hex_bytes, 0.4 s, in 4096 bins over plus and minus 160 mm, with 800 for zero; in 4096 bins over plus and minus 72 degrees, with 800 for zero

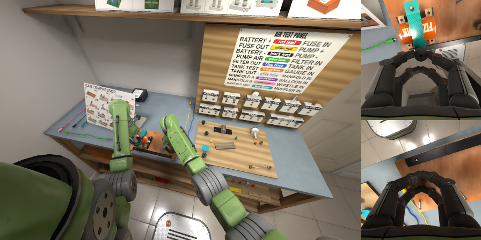R -54 708 393, -1 100 0, -87 -1 49, 0, tips 18 -4 145, 18 5 145, -18 6 145, -18 -4 145. L -262 617 399, 0 100 0, 89 0 -46, 19, tips 19 18 146, 18 -18 146, -18 -5 142, -18 5 142. Base. Camera 741, 0 74 67, 100 0 0

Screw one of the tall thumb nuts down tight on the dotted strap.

800800800800800800FFF80080080080080080080080080080080080084975F804808809D22F747FD80780D8008008008007F680E80080E809800800800
